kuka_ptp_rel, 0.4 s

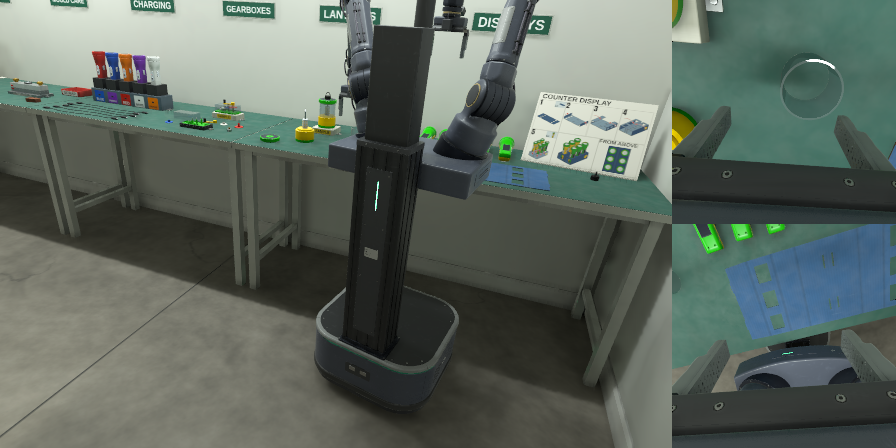R joints -37 31 19 74 -21 93 56, 373 55 1184, 0 0 -100, 0 -100 0, 110. L joints 18 25 -17 102 -14 44 -14, 392 437 902, -1 0 -100, 16 -99 0, 102. Torso joints 529. Base. Camera -1269 -478 1266, 78 45 -43, 52 -85 5

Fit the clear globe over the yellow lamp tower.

R: PTP_REL {A1 -0.04, A2 -0.05, A3 0.01, A4 0.07, A5 0.00, A6 -0.02, A7 0.06}
L: PTP_REL {A1 -1.79, A2 4.28, A3 0.33, A4 0.40, A5 -0.19, A6 -4.26, A7 3.58}
